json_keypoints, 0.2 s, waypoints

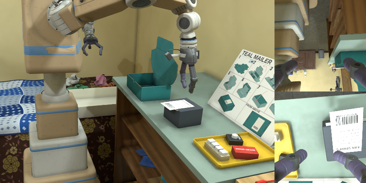R 437 -438 994, 10 -4 -99, 11 99 -3, 40, tips 0 -28 146, 0 28 147. L 278 441 923, -1 -82 -57, 100 -2 0, 70, tips 0 44 146, 0 -43 147. Base. Camera -115 -1330 1336, 35 87 -34, 94 -35 5
{"right": {"points": [425.8, -433.4, 1113.5, 433.9, -467.4, 994.8, 440.7, -408.0, 993.3], "thumb": [0.0, -28.4, 145.9], "index": [0.0, 28.0, 146.8]}, "left": {"points": [279.0, 539.2, 991.5, 322.6, 440.0, 923.1, 232.6, 441.5, 922.7], "thumb": [0.0, 43.6, 146.1], "index": [0.0, -43.0, 146.6]}, "base": [0.0, 0.0, 0.000]}

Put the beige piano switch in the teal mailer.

{"right": {"points": [427.1, -433.5, 1112.7, 434.9, -467.3, 994.0, 441.7, -408.1, 992.6], "thumb": [0.0, -28.2, 145.6], "index": [0.0, 28.5, 146.4]}, "left": {"points": [279.6, 539.7, 991.0, 323.0, 440.4, 922.6, 233.2, 441.9, 922.4], "thumb": [0.0, 43.0, 146.1], "index": [0.0, -43.0, 146.4]}, "base": [20.4, -9.3, -0.002]}
